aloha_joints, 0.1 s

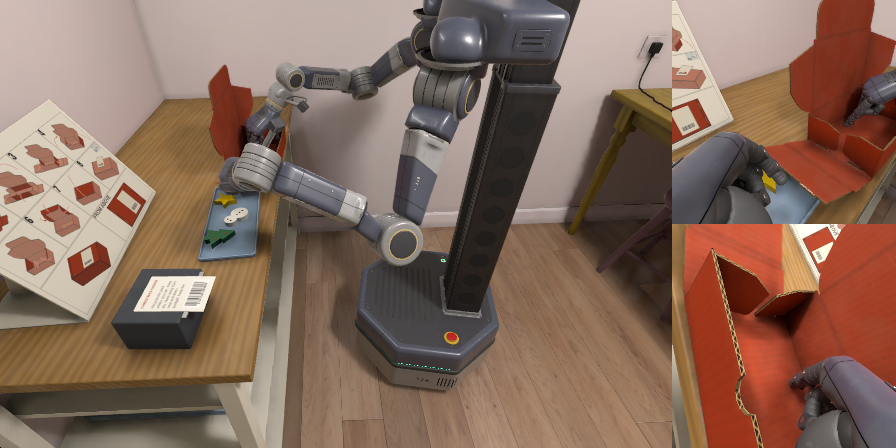R joints 29 56 -69 85 47 -66 -8, 569 -58 772, 14 -11 -98, 65 76 0, 73, tips 14 -14 122, 15 106 124, 6 44 75, -10 40 66, -21 39 60. L joints 60 38 -40 93 75 -89 -5, 485 242 849, -8 -59 -80, -95 29 -12, 32, tips 15 -15 124, 15 -79 125, 6 -44 75, -10 -40 67, -22 -39 59. Torso joints 449. Base. Camera 177 931 1310, 13 -77 -63, -99 -15 -2
[1.051, 0.659, -0.695, 1.629, 1.310, -1.556, -0.090, 0.33, 0.015, -0.015, 0.124, 0.015, -0.079, 0.125, 0.006, -0.044, 0.075, -0.010, -0.040, 0.067, -0.022, -0.039, 0.059, 0.509, 0.971, -1.210, 1.481, 0.824, -1.150, -0.140, 0.76, 0.014, -0.014, 0.122, 0.015, 0.106, 0.124, 0.006, 0.044, 0.075, -0.010, 0.040, 0.066, -0.021, 0.039, 0.060, 0.449, 0.000, 0.000, 0.000]

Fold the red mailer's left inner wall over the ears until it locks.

[1.047, 0.664, -0.695, 1.627, 1.310, -1.555, -0.085, 0.33, 0.015, -0.015, 0.124, 0.015, -0.079, 0.126, 0.007, -0.044, 0.074, -0.010, -0.040, 0.067, -0.021, -0.039, 0.059, 0.512, 0.958, -1.218, 1.466, 0.822, -1.138, -0.150, 0.61, 0.017, -0.010, 0.123, 0.016, 0.106, 0.124, 0.006, 0.044, 0.075, -0.010, 0.040, 0.066, -0.021, 0.039, 0.060, 0.449, 0.000, 0.000, 0.000]
